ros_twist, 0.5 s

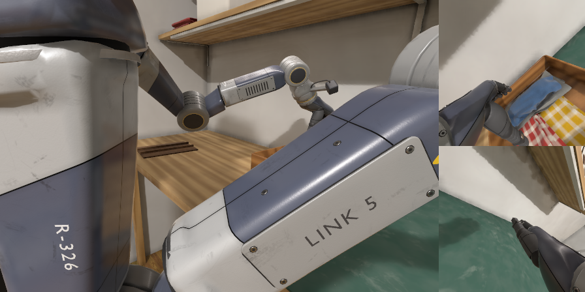R 492 -331 924, 37 -9 -92, 89 -23 38, 28, tips 55 104 74, 27 144 97, 4 150 106, -17 145 98, -40 123 85. L 683 183 902, 8 5 -100, -99 -13 -9, 96, tips 15 12 123, 21 -106 124, 3 -107 125, -13 -107 122, -28 -101 104. Base. Camera 126 -371 1070, 35 90 -27, 93 -36 1

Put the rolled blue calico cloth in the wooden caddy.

right_twist: {linear: {x: 0.000, y: 0.000, z: 0.000}, angular: {x: 0.00, y: 0.00, z: 0.00}}
right_gripper: {position: 0.028}
right_thumb: {thumb_x: 0.000, thumb_y: 0.000, thumb_z: 0.000}
right_index: {index_x: 0.000, index_y: 0.000, index_z: 0.000}
right_middle: {middle_x: 0.000, middle_y: -0.004, middle_z: 0.004}
right_ring: {ring_x: 0.000, ring_y: 0.000, ring_z: 0.000}
right_little: {little_x: 0.000, little_y: 0.000, little_z: 0.000}
left_twist: {linear: {x: -0.113, y: 0.053, z: 0.024}, angular: {x: -0.05, y: 0.05, z: 0.04}}
left_gripper: {position: 0.096}
left_thumb: {thumb_x: 0.000, thumb_y: 0.000, thumb_z: 0.000}
left_index: {index_x: 0.000, index_y: 0.000, index_z: 0.000}
left_middle: {middle_x: 0.000, middle_y: 0.000, middle_z: 0.000}
left_ring: {ring_x: 0.000, ring_y: 0.000, ring_z: 0.000}
left_little: {little_x: 0.000, little_y: 0.000, little_z: 0.000}
cmd_vel: {linear: {x: 0.000, y: 0.000}, angular: {z: 0.000}}
